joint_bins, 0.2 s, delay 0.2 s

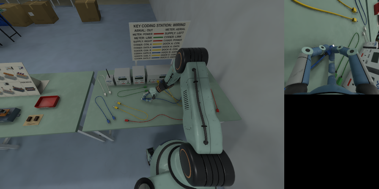R joints 11 57 99 -115 -54 83, 476 88 32, 1 74 -67, 87 33 37, 10, tips 0 -16 145, 6 4 141, -13 8 145. Torso joints 307. Base. Head -11 56. Camera 39 196 767, 54 -11 -83, -19 -98 0

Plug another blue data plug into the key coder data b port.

130 125 130 128 127 129 0 128 128 128 128 128 128 128 128 128 128 128 128 128 128 128
